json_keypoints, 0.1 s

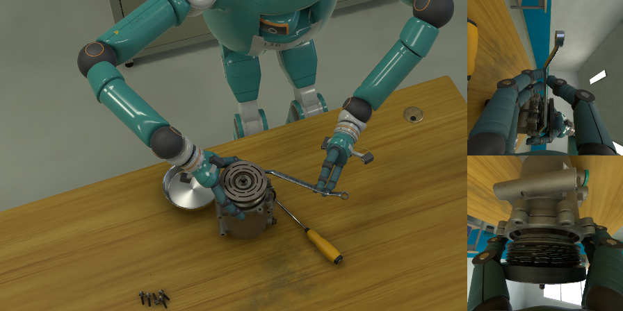R 599 -266 152, 29 62 -73, -93 35 -7, 119, tips 0 -68 147, 12 70 147, -12 66 149. L 660 -90 177, 75 -66 -5, 1 -6 100, 0, tips 0 10 145, 12 -8 147, -12 -7 146. Camera 1522 -479 1729, -54 12 -83, 28 96 -4
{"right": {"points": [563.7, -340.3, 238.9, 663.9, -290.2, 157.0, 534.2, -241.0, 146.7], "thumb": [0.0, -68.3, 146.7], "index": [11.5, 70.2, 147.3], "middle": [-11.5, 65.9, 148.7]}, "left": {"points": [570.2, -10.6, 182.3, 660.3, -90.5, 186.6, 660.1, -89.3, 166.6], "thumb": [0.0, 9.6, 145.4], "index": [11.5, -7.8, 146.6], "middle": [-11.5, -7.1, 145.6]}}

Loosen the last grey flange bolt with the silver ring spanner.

{"right": {"points": [563.4, -339.2, 238.4, 652.9, -285.2, 155.6, 544.3, -244.0, 146.9], "thumb": [0.0, -33.0, 150.2], "index": [11.5, 41.7, 152.2], "middle": [-11.5, 41.8, 151.9]}, "left": {"points": [569.9, -10.9, 182.2, 659.8, -90.9, 186.6, 659.6, -89.8, 166.6], "thumb": [0.0, -17.7, 129.5], "index": [11.5, 16.7, 132.8], "middle": [-11.5, 15.8, 132.0]}}
